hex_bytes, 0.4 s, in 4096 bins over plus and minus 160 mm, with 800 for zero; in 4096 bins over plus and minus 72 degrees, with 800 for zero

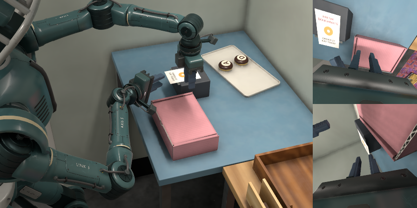R -1 956 1254, 62 21 76, -24 97 -8, 23. L 97 906 1180, 2 100 1, 30 0 -95, 26. Base. Camera 1877, -1 65 76, 100 1 0

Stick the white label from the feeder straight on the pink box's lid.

809860A02805813803D0A800800800800800800C97800800800
